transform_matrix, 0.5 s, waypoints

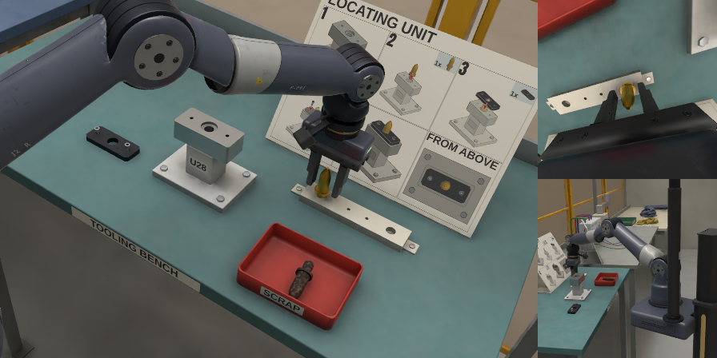R 708 -69 43, 0 0 -100, -41 91 0, 39. Base. Camera 127 -593 723, 49 56 -67, 82 -56 13
matrix: -0.910 -0.414 -0.001 0.708 -0.414 0.910 0.003 -0.069 0.000 0.003 -1.000 0.043; gripper: 0.039
base: 0.000 0.000 0.000

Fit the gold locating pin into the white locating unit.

matrix: -0.910 -0.414 -0.001 0.708 -0.414 0.910 0.003 -0.068 0.000 0.003 -1.000 0.043; gripper: 0.000
